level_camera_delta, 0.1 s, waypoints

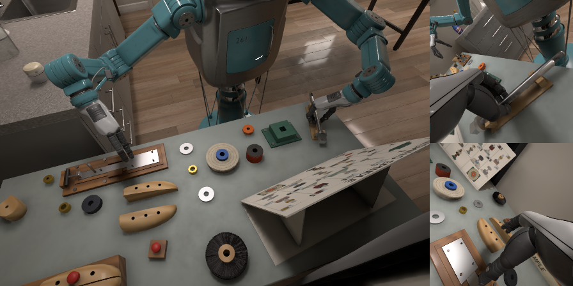R -301 505 393, 1 100 0, 60 0 -80, 96, tips 15 -12 123, 21 106 124, 4 106 125. L 346 627 566, 1 100 0, 100 -1 -9, 10, tips 15 -35 123, 23 -60 125, 6 -60 125. Base. Camera 661, -4 80 60, 100 5 0

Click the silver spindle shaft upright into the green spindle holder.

R500500500501501501500t500500500 L500465500499500501490t502486495i499506497m500509496 B500500500
